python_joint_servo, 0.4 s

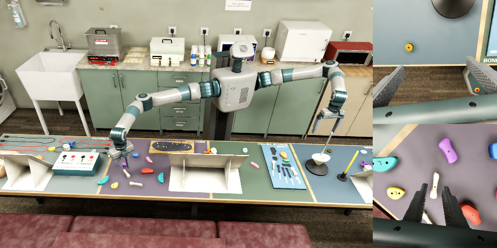R joints 120 93 -117 63 -92 91 -49, 364 -864 60, 0 0 -100, -34 94 0, 31. L joints 125 59 -122 104 106 -84 26, 564 398 167, 0 0 -100, -24 -97 0, 128. Torso joints 587. Base. Camera 1439 -879 1178, -74 28 -61, 34 94 2
right.servo_j([2.090, 1.620, -2.046, 1.098, -1.610, 1.593, -0.863])
right.gripper.move(0.031)
left.servo_j([2.180, 1.024, -2.127, 1.822, 1.856, -1.473, 0.457])
left.gripper.move(0.128)
torso.move(0.587)
base.move(0.000, 0.000, 0.000)

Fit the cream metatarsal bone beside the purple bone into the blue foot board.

right.servo_j([2.019, 1.612, -2.100, 1.094, -1.548, 1.487, -0.868])
